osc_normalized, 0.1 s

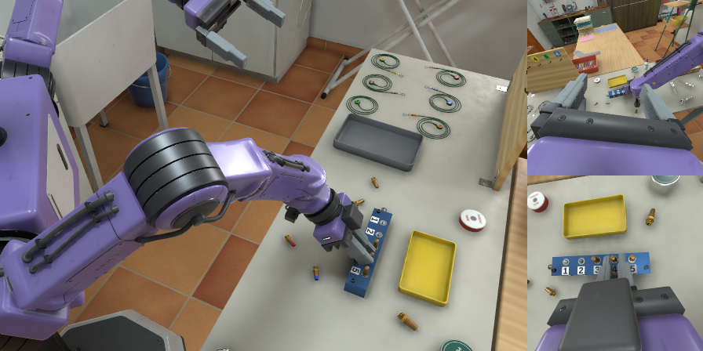R 632 -182 51, 55 -38 -74, -58 -82 0, 14. L 493 64 392, 61 -72 -32, -79 -53 -32, 94. Camera 290 -604 786, 21 66 -72, 95 -30 1

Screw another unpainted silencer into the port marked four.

[0.037, -0.028, -0.007, 0.004, 0.000, 0.014, 0.74, 0.000, -0.007, 0.000, 0.000, 0.000, -0.002, -1.00]
